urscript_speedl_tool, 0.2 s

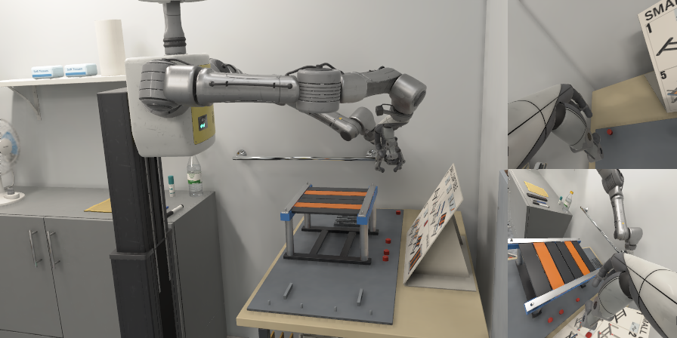R 377 348 1510, 0 100 0, -21 0 98, 17, tips 16 28 122, 17 74 124, 7 47 80, -11 43 71. L 492 495 1920, -3 100 -3, -100 -4 -9, 19, tips 16 -26 122, 17 -76 123, 7 -47 80, -11 -44 71. Base. Camera 687, -1 23 97, 100 6 0

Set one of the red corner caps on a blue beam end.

speedl(in_tool([0.000, 0.000, 0.000, 0.00, 0.00, 0.00]), a=5) # right
rq_move(215) # right
set_thumb([0.000, 0.000, 0.000]) # right
set_index([0.000, 0.000, 0.000]) # right
set_middle([0.000, 0.000, 0.000]) # right
set_ring([0.000, 0.000, 0.000]) # right
speedl(in_tool([-0.045, -0.117, 0.007, 0.10, -0.04, -1.01]), a=5) # left
rq_move(207) # left
set_thumb([0.000, 0.000, 0.000]) # left
set_index([0.000, 0.000, 0.000]) # left
set_middle([0.000, 0.000, 0.000]) # left
set_ring([0.000, 0.000, 0.000]) # left
set_base([0.000, 0.000, 0.00])
